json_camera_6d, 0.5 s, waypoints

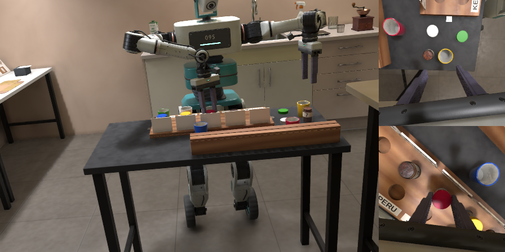R 94 -63 1705, 16 95 27, -84 27 -47, 47. L 536 -213 1660, 10 93 36, -17 -34 92, 74. Base. Camera 642, -10 -93 -36
{"right": {"position": [0.094, -0.063, 1.705], "rotation": [0.519, 0.149, -0.842, -0.840, 0.272, -0.470], "gripper": 0.047}, "left": {"position": [0.536, -0.213, 1.660], "rotation": [-0.981, 0.157, -0.118, -0.166, -0.343, 0.925], "gripper": 0.074}, "base": [0.000, 0.000, 0.000]}

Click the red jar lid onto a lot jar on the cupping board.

{"right": {"position": [0.092, -0.070, 1.703], "rotation": [0.520, 0.161, -0.839, -0.840, 0.274, -0.468], "gripper": 0.036}, "left": {"position": [0.536, -0.213, 1.659], "rotation": [-0.981, 0.157, -0.118, -0.166, -0.344, 0.924], "gripper": 0.074}, "base": [0.000, 0.000, 0.000]}
